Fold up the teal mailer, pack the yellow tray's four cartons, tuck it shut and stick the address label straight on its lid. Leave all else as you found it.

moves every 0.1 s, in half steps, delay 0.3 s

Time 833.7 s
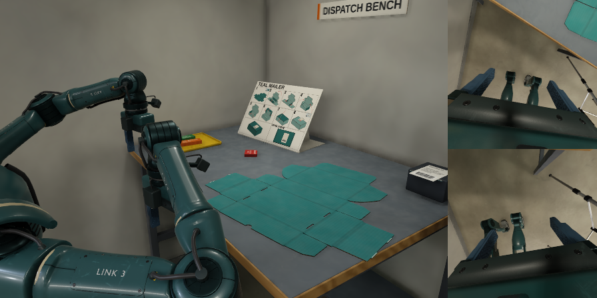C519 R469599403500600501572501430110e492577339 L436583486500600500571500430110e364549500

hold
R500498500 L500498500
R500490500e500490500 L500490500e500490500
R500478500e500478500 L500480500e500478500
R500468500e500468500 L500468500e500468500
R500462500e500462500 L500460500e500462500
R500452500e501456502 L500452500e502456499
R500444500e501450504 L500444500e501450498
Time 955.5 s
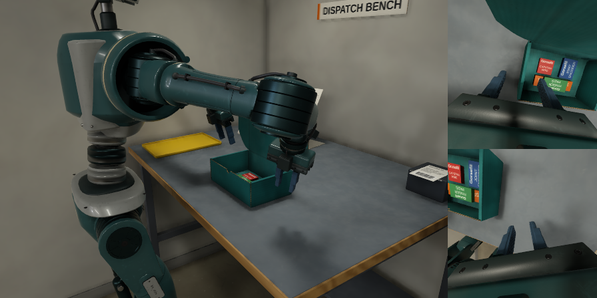C519 R539599458493596527582521447031e522525374 L500593546523597512548500412066e438524594

B498500500
B490498501
B476494502
L497498497 B462491503
B456490504
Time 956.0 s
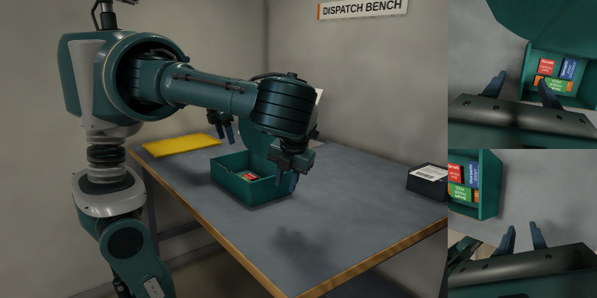C519 R539599458493596527582521447031e522525374 L500593546522597512548500412066e438524593

B461492503
B476495502
hold
hold
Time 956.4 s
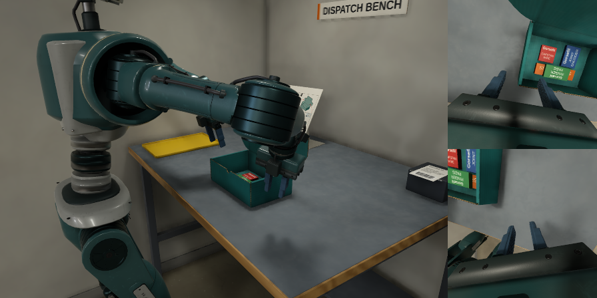C519 R528599450493596527583521448031e512525366 L490593537522597513549500413066e427524584

hold
hold
hold
hold
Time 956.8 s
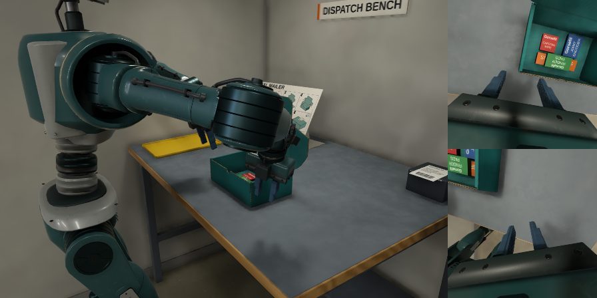C519 R524599446493596527583521448031e508525362 L485593533522597513549500413066e422524580

hold
R527492522506490498500 L511490530499510496500
R556482544511478495504 L524478562498522492500
R576472562517468493500 L535470586497532490500
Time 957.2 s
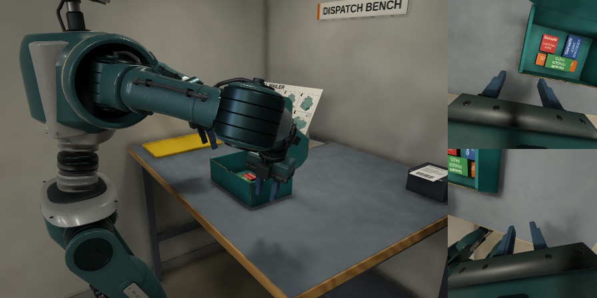C519 R524599446493596527583521448031e508525362 L485593533522597513549500413066e422524580

R582468568519464493500 L539468593497538488469
R582462570521462492500 L541466594496544487500
R578458571521460492500 L543466594496550485500
R572454569522458490500e532502568 L547472586495556483500
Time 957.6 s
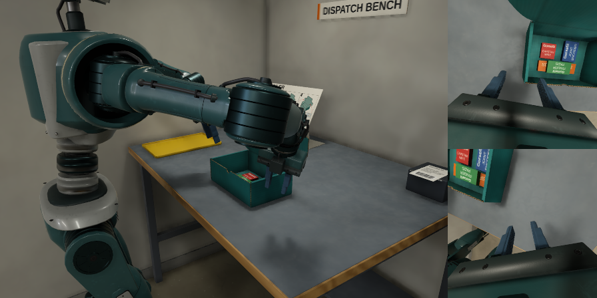C519 R536595456490594534591522465035e514526371 L490589546529596507534496406066e411522584

R567454566522456490500e528500571 L547476578495562481500
R560452566526452489500e526506576 L545480562496568478500
R554452566530448487500e523508583 L542482544495572476500
R545456558530444487500 L539484528495578476500e536540488
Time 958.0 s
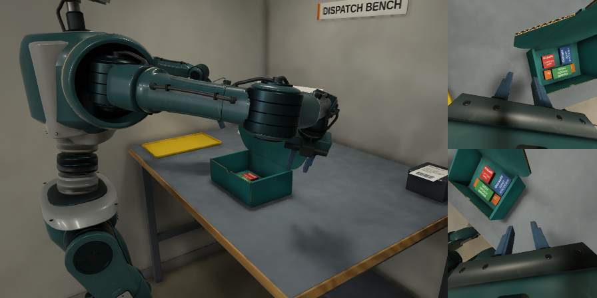C519 R551586470484588544598520496035e521527385 L499582565539592490497490401035e405522586

R532466547530442487500 L533484515495582474500
R517480532524454489500 L523486502493580475500
R506492515513476494500 L515484496493570477500
L509486493497552482500
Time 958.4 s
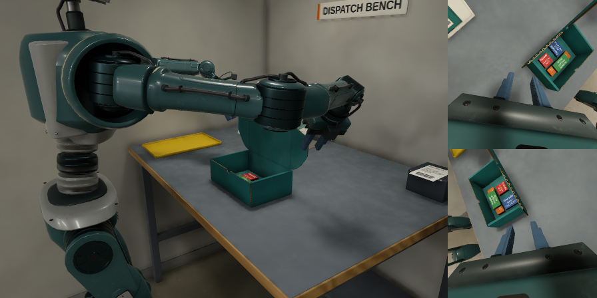C519 R562576483472580553593509536035e525529402 L508578573541584464446491416035e412529583

L503492497500528492500
hold
hold
hold
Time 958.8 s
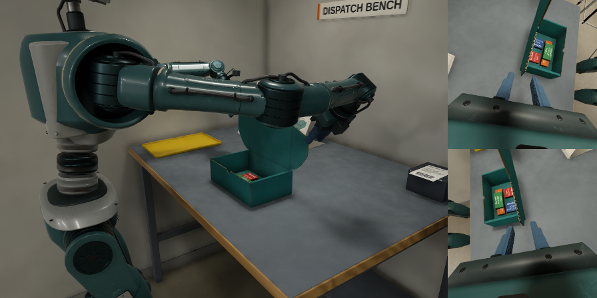C519 R563575486466576554586502551035e525530407 L511576573532576444414498448035e422531579

L500500500
hold
R502498501
L502500501
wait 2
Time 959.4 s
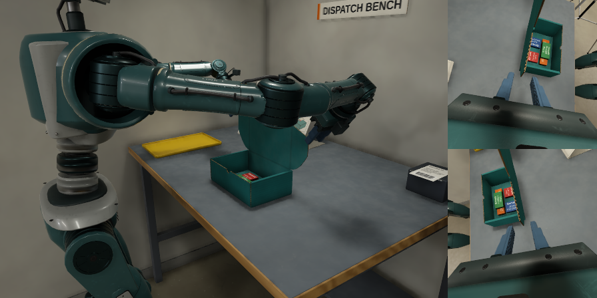C519 R563575486466577554586502551035e525530407 L511575573531577444414498449035e422531579

R500500500
R501502502 L499502498
R494516510 L505516488
R485532521 L510532476
R479542529 L514540469
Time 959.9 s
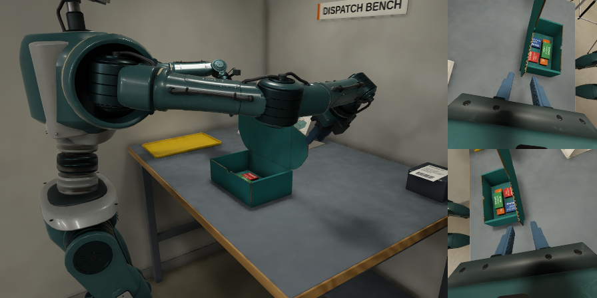C519 R563575486466577554586502551035e525530407 L511575573531577444414498449035e422531579

R481538528 L515538471499500498500
R488526518 L509526481
R496510507
hold
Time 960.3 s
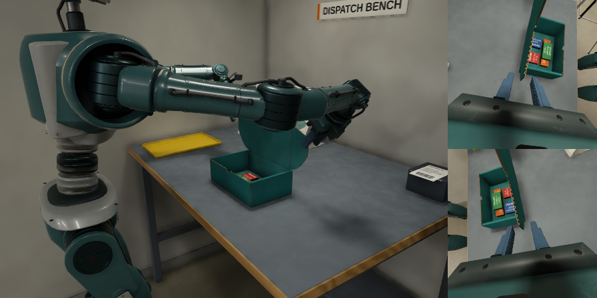C519 R560581490466577554586502551035e524533409 L513582568531577444414498449035e424535578

R500500500502500499465 L500500500500500500465
hold
R500500500500500500500
hold
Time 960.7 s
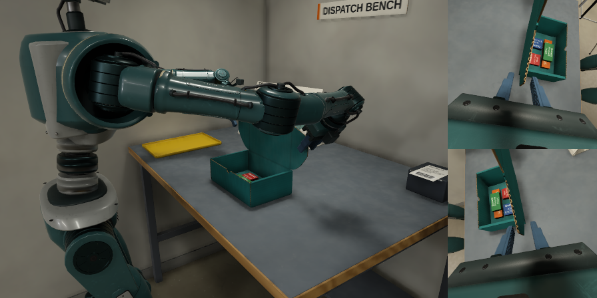C519 R559583492466577554586502551034e524534410 L514584566532576444414499449035e424536578

hold
hold
hold
hold
